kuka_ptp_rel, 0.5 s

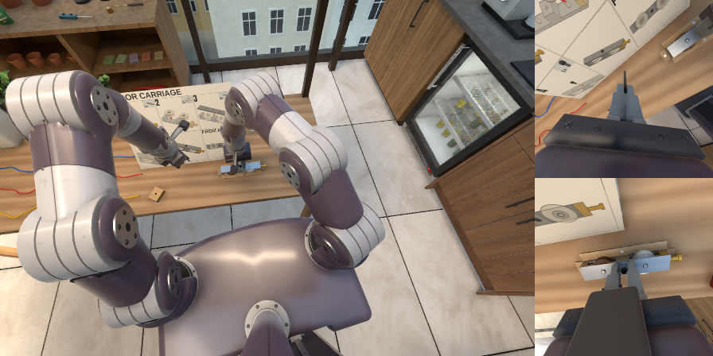R joints -22 52 24 80 0 24 28, 463 -25 40, 1 0 -100, -9 -100 0, 16. L joints -2 21 35 102 -4 1 130, 479 172 152, 34 -1 -94, -79 -55 -28, 4. Torso joints 851. Camera 4 -15 826, 43 -11 -90, -26 -97 0

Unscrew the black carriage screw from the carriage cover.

R: PTP_REL {A1 -0.05, A2 0.02, A3 0.16, A4 -0.45, A5 -0.17, A6 0.51, A7 63.01}
L: GRIP(0.0)
